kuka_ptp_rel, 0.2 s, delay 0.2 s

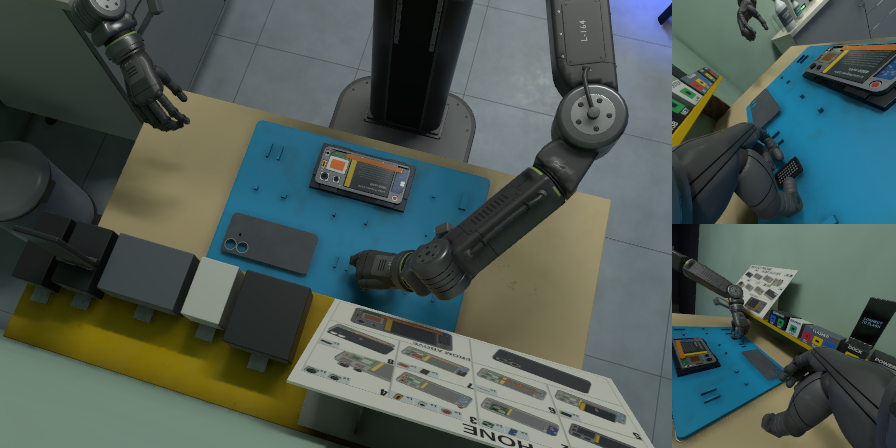R joints 113 97 -122 114 130 -40 -28, 429 -321 142, 1 50 -87, 87 42 25, 43, tips 13 11 105, 18 67 105, 3 67 105, -10 67 102, -23 69 92. L joints 81 25 -99 61 125 -56 -69, 586 73 21, 0 0 -100, 1 100 0, 14, tips 14 -21 91, 14 -58 91, 5 -37 62, -8 -34 55, -18 -33 50. Torso joints 768. Base. Camera 855 113 1068, -30 -12 -95, -28 96 -3

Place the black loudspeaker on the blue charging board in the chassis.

R: GRIP(42.9)
L: GRIP(9.7)
L: SET_thumb({thumb_x 0.0, thumb_y -5.7, thumb_z -0.3})
L: SET_index({index_x 0.0, index_y 4.4, index_z 1.1})
